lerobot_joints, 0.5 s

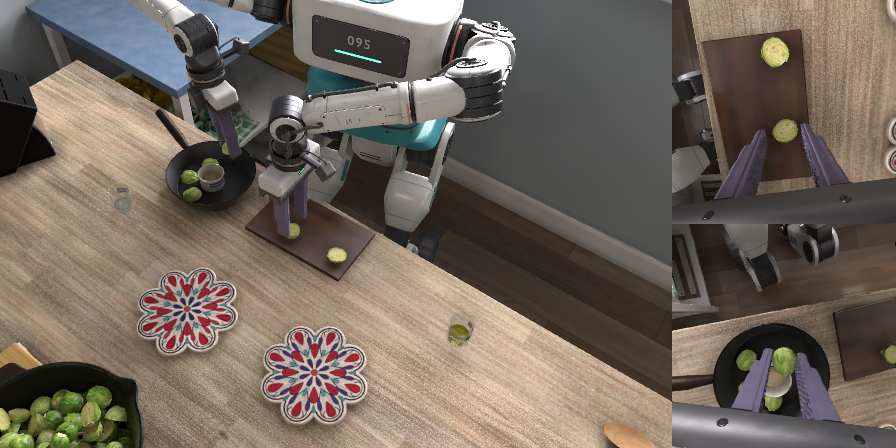R joints 122 59 -107 125 -67 82 -83, 350 -201 92, -1 14 -99, 55 83 11, 31. L joints 113 7 -110 84 115 -77 150, 455 -12 56, 0 0 -100, 98 -17 0, 46. Torso joints 194. Base. Camera 1140 329 978, -60 -22 -77, -37 93 3
{"right_j1.pos": 121.7, "right_j2.pos": 59.1, "right_j3.pos": -107.4, "right_j4.pos": 125.4, "right_j5.pos": -67.1, "right_j6.pos": 82.4, "right_j7.pos": -83.2, "right_grip.pos": 24, "left_j1.pos": 113.2, "left_j2.pos": 6.7, "left_j3.pos": -110.0, "left_j4.pos": 84.0, "left_j5.pos": 115.5, "left_j6.pos": -76.8, "left_j7.pos": 150.1, "left_grip.pos": 36, "t1.pos": 194.3, "forward.pos": 0.0, "left.pos": 0.0, "turn_left.pos": 0.0}

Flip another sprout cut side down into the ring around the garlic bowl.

{"right_j1.pos": 120.6, "right_j2.pos": 54.5, "right_j3.pos": -110.9, "right_j4.pos": 129.1, "right_j5.pos": -73.7, "right_j6.pos": 82.4, "right_j7.pos": -84.5, "right_grip.pos": 24, "left_j1.pos": 113.3, "left_j2.pos": 6.8, "left_j3.pos": -110.0, "left_j4.pos": 84.2, "left_j5.pos": 115.4, "left_j6.pos": -76.6, "left_j7.pos": 150.2, "left_grip.pos": 36, "t1.pos": 194.4, "forward.pos": 0.0, "left.pos": 0.0, "turn_left.pos": 0.0}
